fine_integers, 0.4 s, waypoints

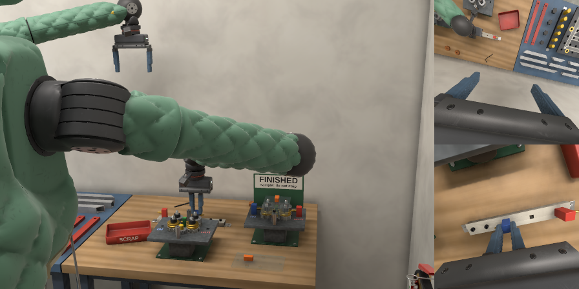R 797 -256 52, 0 0 -100, 1 100 0, 17. L 900 -17 539, 0 0 -100, 0 100 0, 110. Base. Camera -766 -657 718, 95 19 -26, 19 -98 -3
79720,-25564,5207,-107,-31378,2,1669,90032,-1667,53936,-2,-31398,-38,11000,0,0,0

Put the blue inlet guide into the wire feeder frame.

77335,-24743,11027,-107,-31398,16,0,90058,-1674,53924,-2,-31405,-37,11000,3,1,3
